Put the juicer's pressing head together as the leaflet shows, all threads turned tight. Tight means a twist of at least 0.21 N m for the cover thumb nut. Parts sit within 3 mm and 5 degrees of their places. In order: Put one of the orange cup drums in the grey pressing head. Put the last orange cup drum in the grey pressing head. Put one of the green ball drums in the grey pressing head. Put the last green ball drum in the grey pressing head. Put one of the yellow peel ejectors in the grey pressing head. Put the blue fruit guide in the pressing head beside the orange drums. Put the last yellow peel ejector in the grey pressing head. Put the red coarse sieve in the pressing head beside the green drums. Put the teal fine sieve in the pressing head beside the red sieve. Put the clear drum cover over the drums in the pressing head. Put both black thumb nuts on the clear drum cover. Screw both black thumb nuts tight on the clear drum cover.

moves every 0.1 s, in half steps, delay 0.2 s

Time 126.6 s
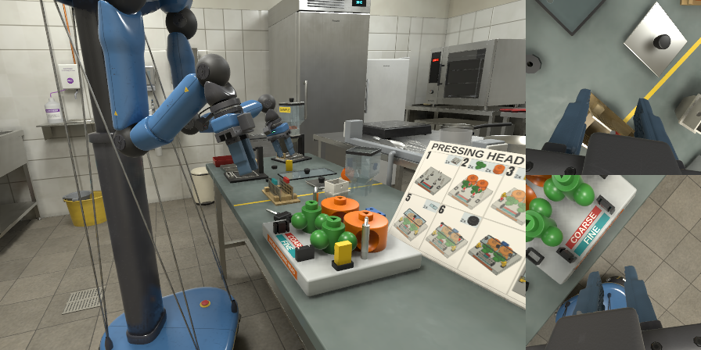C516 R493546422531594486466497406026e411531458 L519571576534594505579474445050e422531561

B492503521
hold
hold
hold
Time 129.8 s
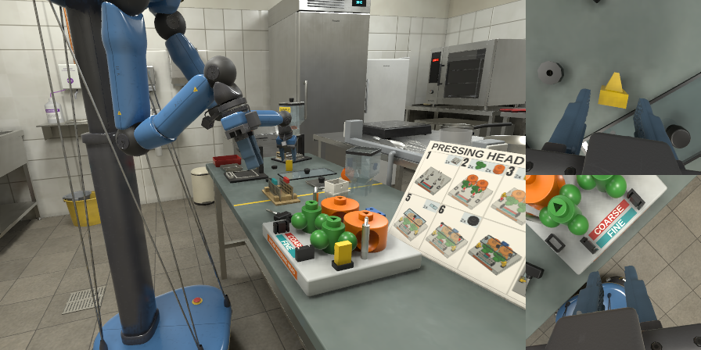C516 R495546429532594488472497404026e411531460 L533594636512594532593500464050e455521583

L502510504
hold
hold
L500500500500500500473
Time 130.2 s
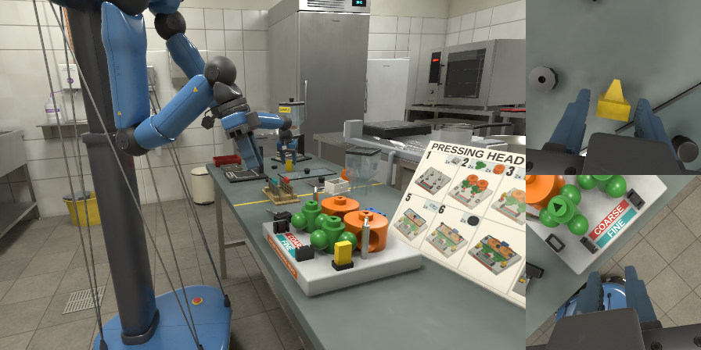C516 R495546429532594488472497404026e411531460 L533597637513594532593500464050e457520584

hold
hold
hold
hold
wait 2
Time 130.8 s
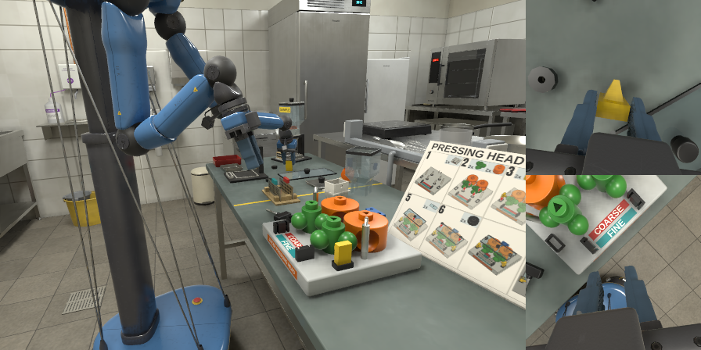C516 R495546429532594488472497404026e411531460 L533597637513594532593500464032e457520584

hold
hold
L500498500500500500490
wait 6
L500480498
L498462492500504500500
L497458464496516500500
L498462436494526502500
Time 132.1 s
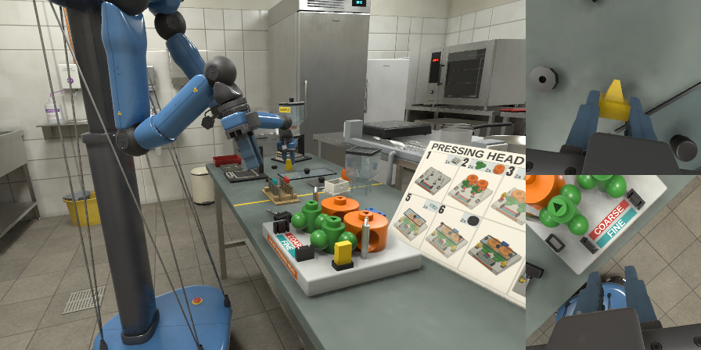C516 R495546429532594488472497404026e411531460 L533595637513594532593500464031e456520584

L497466422494532502500
L497470416494534500500
L497472414494534498500
L497472416494534498500
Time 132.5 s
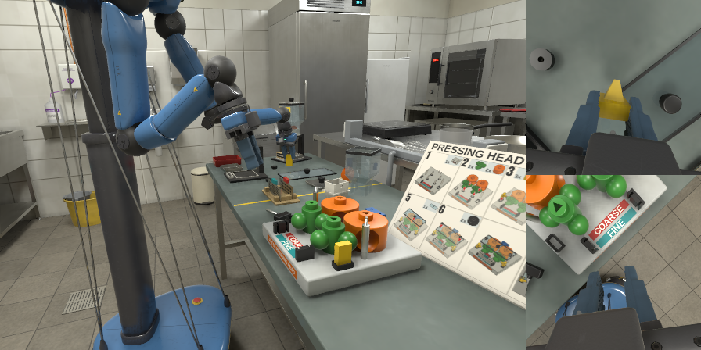C516 R495546429532594488472497404026e411531460 L533586625517595526585499448031e449524579

L497472418496534498500
L497472416496534496500
L497472414496536496500
L497474414498536496500
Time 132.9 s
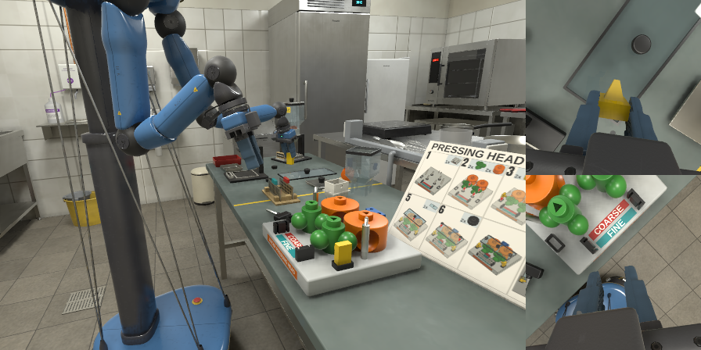C516 R495546429532594488472497404026e411531460 L532579604526595516566495425031e439528571

L497478414498534496500
L495480412500534496500
L495486410500536498500
L495492410500536498500
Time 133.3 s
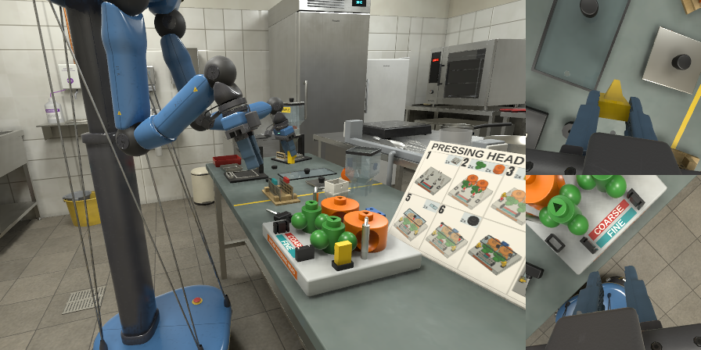C516 R495546429532594488472497404026e411531460 L531574587531595508547492412031e435529568

L495494408502536498500
L495496406504536500500
L493500406504536500500
L493500406504536500500
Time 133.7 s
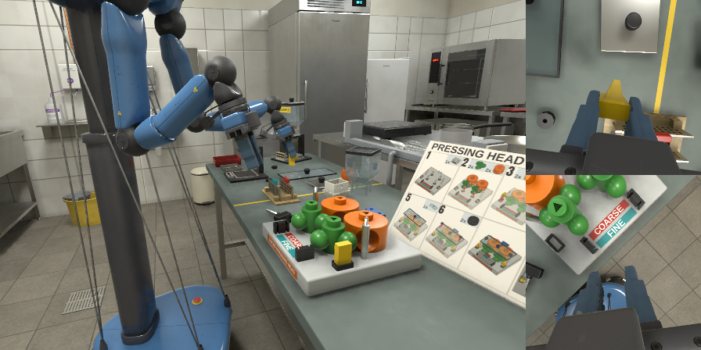C516 R495546429532594488472497404026e411531460 L530572567534594501521493402031e431530565

L493500406504536500500
L493500406502536498500
L493500406502534498500
L493498406504534500500
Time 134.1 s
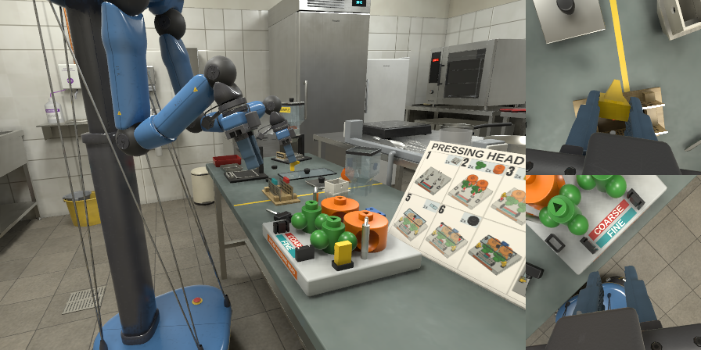C516 R495546429532594488472497404026e411531460 L529572543533594494490498401031e432530561

L493498406504536500500
L493500408502536498500
L493502406502536498500
L491504408502536500500
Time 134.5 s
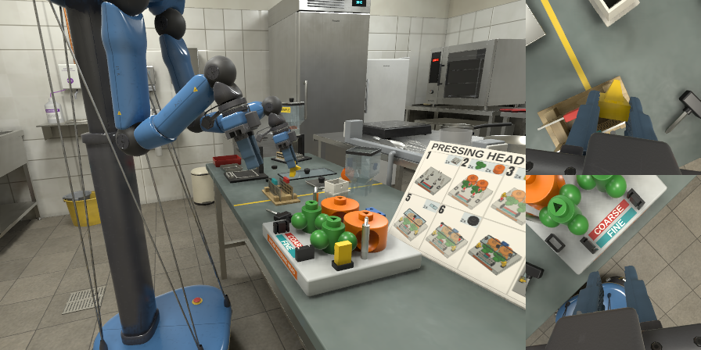C516 R495546429532594488472497404026e411531460 L527572525532594489467500406031e434529558

L493506408502536502500
L493508408502536502500
L491510410500536502500
L491512410498534502500
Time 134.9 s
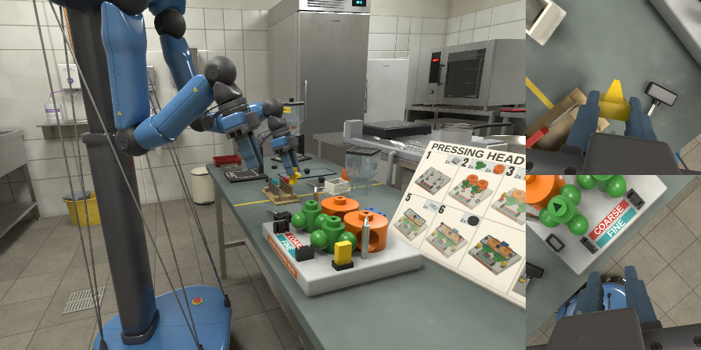C516 R495546429532594488472497404026e411531460 L526573504528594483442502418031e439528552

L491510410498534502500
L491510412498536502500
L491510412498536502500
L491510412498534500500
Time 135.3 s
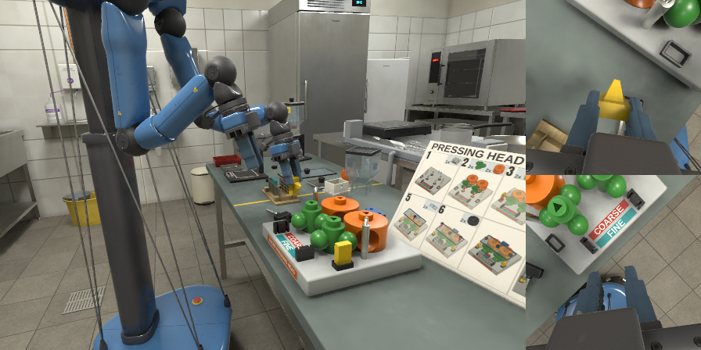C516 R495546429532594488472497404026e411531460 L524576481520595476421501439031e448523541

L493510420496532498500
L492508430496528500500
L494504450496520500500
L497502468498512500500
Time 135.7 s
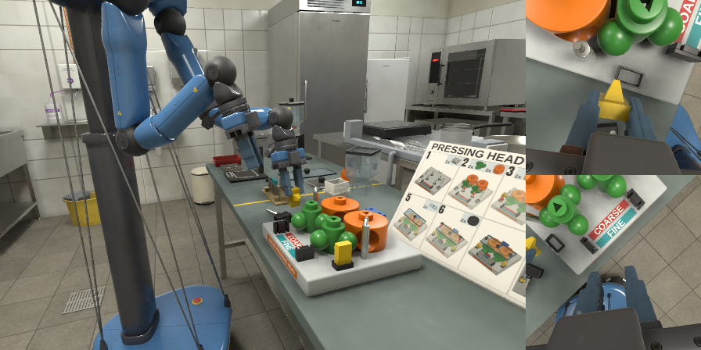C516 R495546429532594488472497404026e411531460 L522579465514595470409500459031e453518533

L498502486
hold
hold
hold
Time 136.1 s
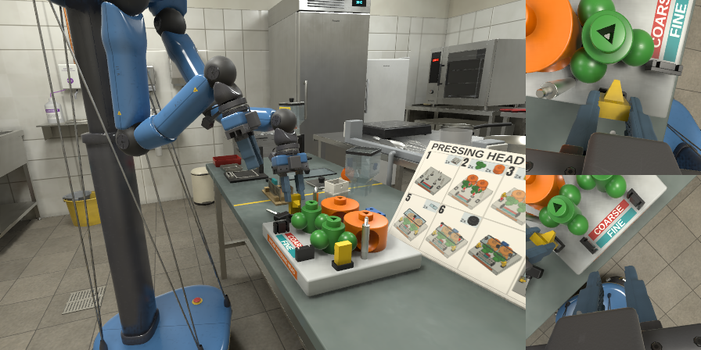C516 R495546429532594488472497404026e411531460 L521580456510594468405500469031e456514528

L500510500500498498500
L498520500500498496500
L498520500
L500516500
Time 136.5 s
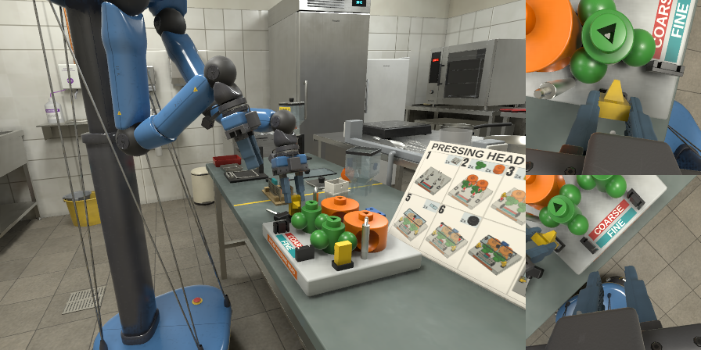C516 R495546429532594488472497404026e411531460 L521582456512594468405501468031e456514528

L500516500500498500500
L500522500
L502516498
hold
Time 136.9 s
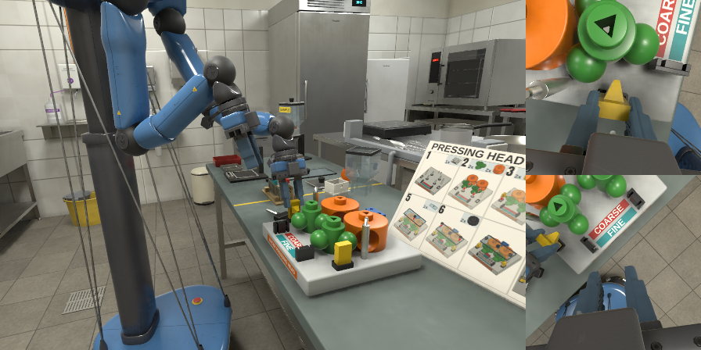C516 R494546430532594488472497404026e411531460 L521585457513594468406501467031e456514528

hold
L502504498500500498511
hold
hold
hold
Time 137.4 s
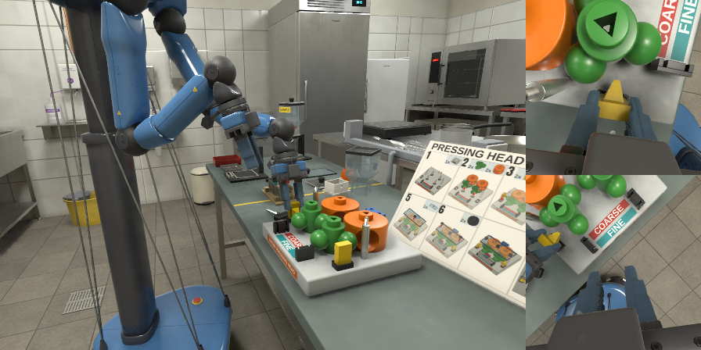C516 R495546430532594488472497404026e411531460 L521586457512594468405501467033e456513528

L500496500
L496480508
L491464520500498500500
L486454544502492502500
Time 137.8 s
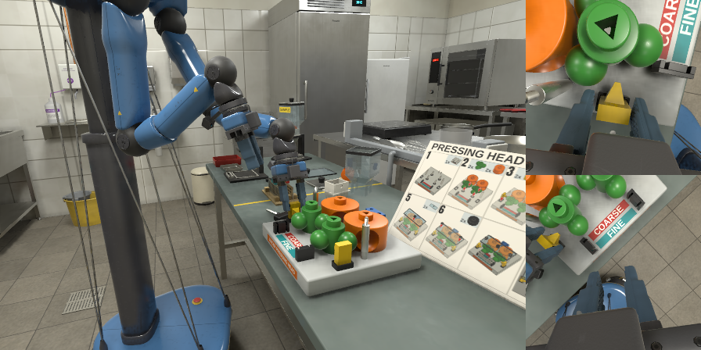C516 R495546429532594488472497404026e411531460 L521586456513594468405502467042e456514528

L483454571504486502500
L481462593506480502500
R500500504500500500532 L476472603506476502500
R503504520500498500500 L476476607506476504500
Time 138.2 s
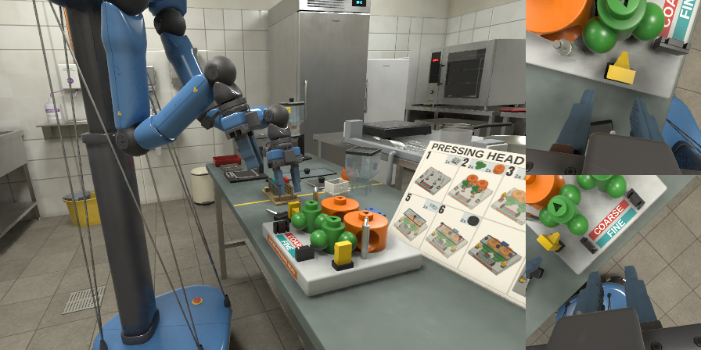C516 R495546429532594488472497404026e411531460 L517575471515595472409502458042e447522539

R507510540500494502500 L476478607508476502500
R512516566500490502500 L476478607508474502500
R517520589500486502500 L476478607506474502500
R520524603502484502500 L478476609506474500500
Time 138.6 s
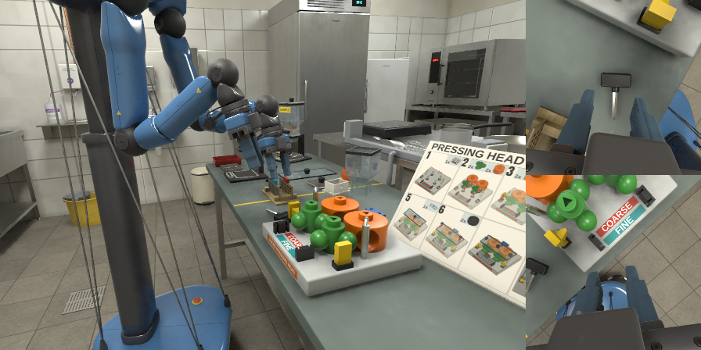C516 R496548436531594489475497403036e410531460 L513570491517596478417502444042e439527548

R520524607502484502500 L478476609506474500500
R520524607502484502500 L478478607506472500500
R520524607502484502500 L476478607506474500500
R520524607502484502500 L476476609506474500500
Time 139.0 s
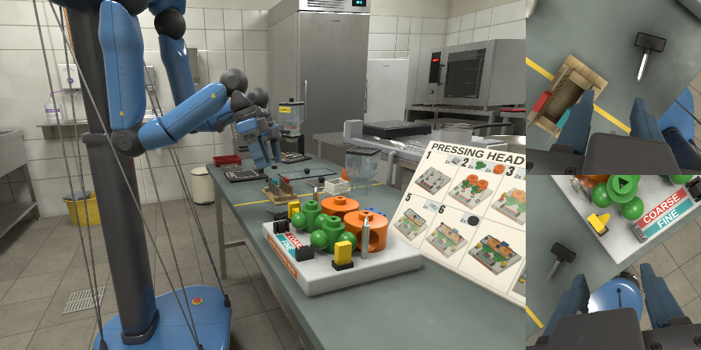C516 R501554461531595493488497401058e411531456 L507564518521597486432505427042e426531560

R520526607502484502500 L478476609506474498500
R520524607502484502500 L478478607506474498500
R520524607502484502500 L476476607506474498500
R522524607504484502500 L476476609506474496500
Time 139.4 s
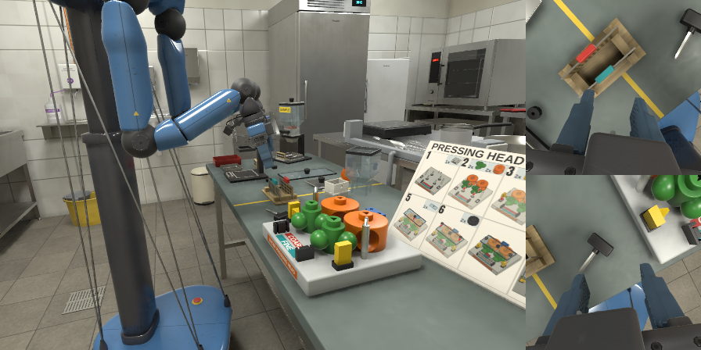C516 R505559482530595497499497400058e417531456 L503560538524597493445508417042e418531564

R522524607504484500500 L476476609506472496500
R520524607502484500500 L476476607506472496500
R520524607502482500500 L478476607504474494500
R522524607502482502500 L478476609504474494500
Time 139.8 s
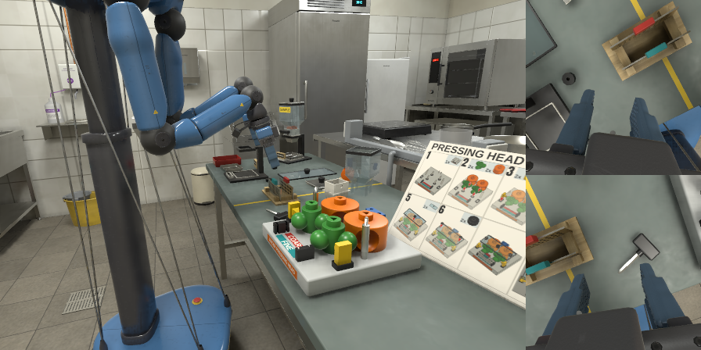C516 R510565508529596502512498401058e429531463 L497554565527596502465512407042e408531565

R522522605502484502500 L478476607504474494500
R521520597504486500500 L479478599504476494500
R517518585504488500500 L481482587504480496500
R512514562502490500500 L486486564504486496500
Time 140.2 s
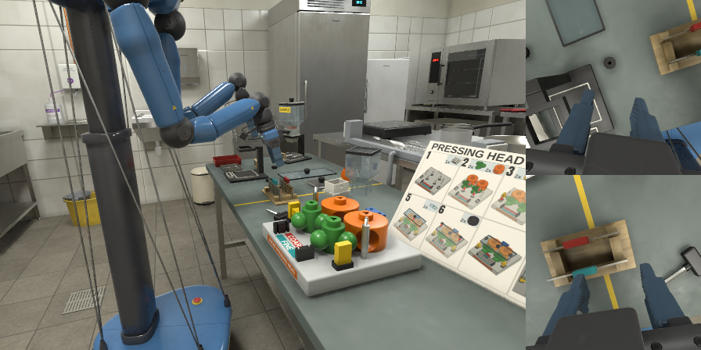C516 R514570528528596505523499403058e437529472 L492549585530595509482515403042e406531562

R509508538 L493490540502490498500
R505502518502496498500 L495494520
L500498506502498500500
R500498500500500500500 L500500500
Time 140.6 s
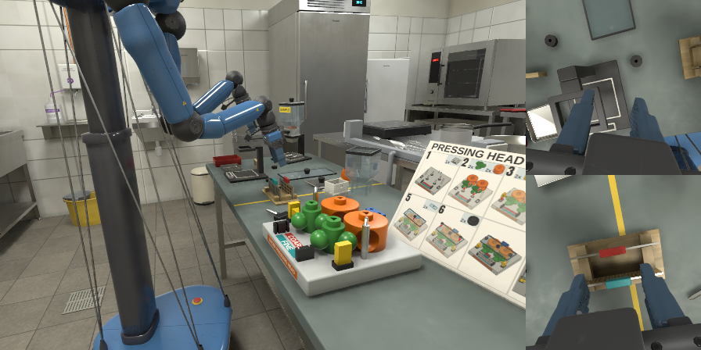C516 R516573540527596508529499404058e443525480 L490546597531594513492516402042e408531561

hold
R500500500
hold
hold
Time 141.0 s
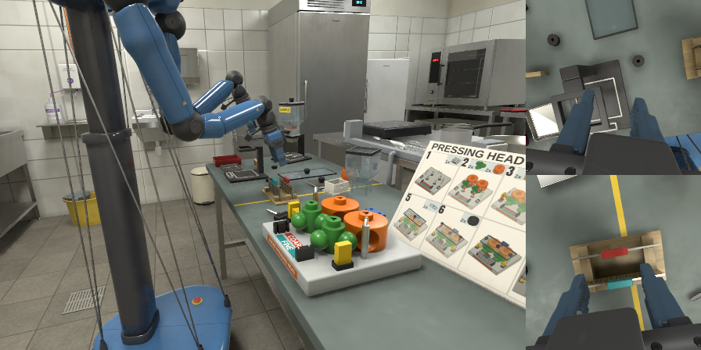C516 R516572540528596508529500404058e443525480 L490546597531594514492517402042e408531561

R500500498
R502500496
hold
hold
hold
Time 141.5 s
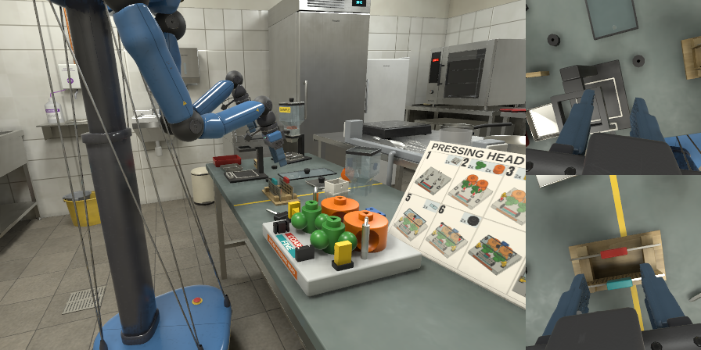C516 R516573540528596508529500404058e443525480 L490546597531594514492517402042e408531561

R504514502
R510530502
R516546503
R520556505
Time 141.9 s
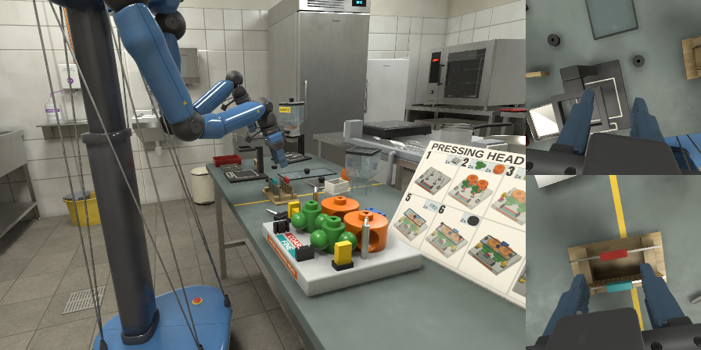C516 R517576540528596508529500404058e444525480 L490546597531594514492517402042e408531561

R518554505
R514542504502500500500
R508532502
R504524502
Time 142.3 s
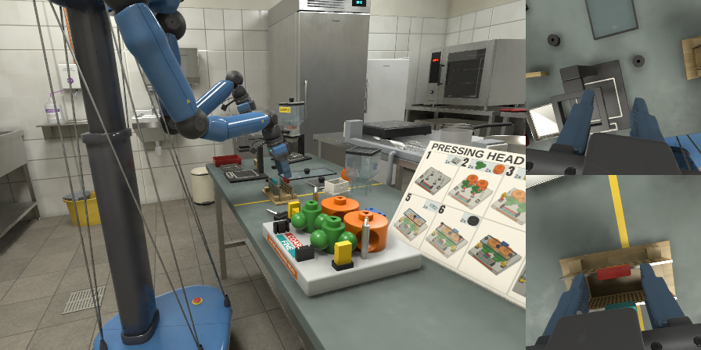C516 R521586541527596508529500404058e446524482 L490546597531594514492517402042e408531561

R502512502500500500500
hold
hold
R500500500500500500473
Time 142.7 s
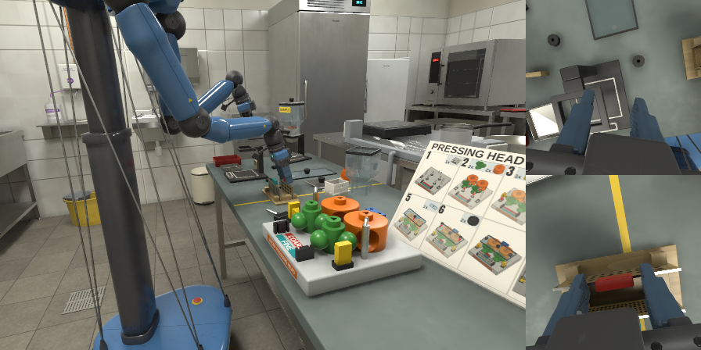C516 R522591542527596508529500404058e448523483 L490546597531594514492517402042e408531561

hold
hold
hold
hold
hold
